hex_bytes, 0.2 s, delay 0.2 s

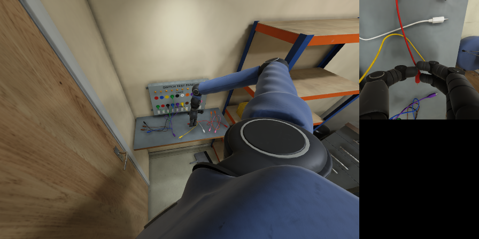R 107 839 735, -6 100 -2, 7 -2 -100, 0, tips 0 -14 159, 15 3 160, -15 12 160. Base. Head -44 46. Camera 912, 0 73 69, 100 0 0

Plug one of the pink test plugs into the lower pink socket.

78581D90A800800800FFF800800800800800800800800800800800800800800
